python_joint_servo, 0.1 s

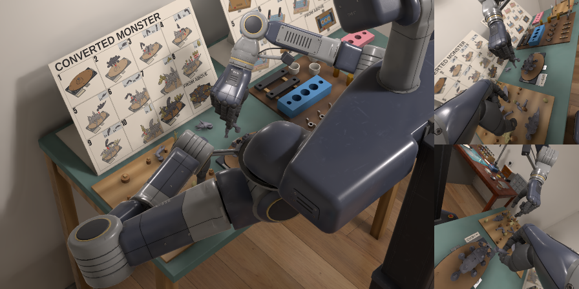R joints 28 53 -63 69 88 -90 -81, 472 -59 117, -2 11 -99, -38 92 11, 0, tips 15 37 124, 16 58 125, 6 45 63, -10 42 56, -22 42 51. L joints 62 76 -113 122 44 -45 38, 388 112 128, 0 -4 -100, -79 62 -2, 27, tips 14 -17 125, 15 -76 126, 7 -43 74, -10 -40 66, -21 -39 59. Torso joints 648. Base. Camera -402 787 1345, 50 -46 -73, -66 -75 1
right.servo_j([0.495, 0.923, -1.099, 1.212, 1.544, -1.565, -1.414])
right.gripper.move(0.000)
right.move_thumb(0.015, 0.037, 0.124)
right.move_index(0.016, 0.058, 0.125)
right.move_middle(0.006, 0.045, 0.063)
right.move_ring(-0.010, 0.042, 0.056)
right.move_little(-0.022, 0.042, 0.051)
left.servo_j([1.090, 1.327, -1.979, 2.137, 0.761, -0.788, 0.670])
left.gripper.move(0.027)
left.move_thumb(0.014, -0.017, 0.125)
left.move_index(0.015, -0.076, 0.126)
left.move_middle(0.007, -0.043, 0.074)
left.move_ring(-0.010, -0.040, 0.066)
left.move_little(-0.021, -0.039, 0.059)
torso.move(0.648)
base.move(0.000, 0.000, 0.000)

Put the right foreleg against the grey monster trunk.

right.servo_j([0.437, 0.984, -1.155, 1.122, 1.519, -1.592, -1.499])
right.move_thumb(0.016, 0.047, 0.121)
right.move_index(0.017, 0.049, 0.122)
left.servo_j([1.074, 1.343, -1.982, 2.137, 0.772, -0.794, 0.650])
left.move_thumb(0.015, -0.018, 0.125)
left.move_middle(0.007, -0.044, 0.074)
torso.move(0.649)
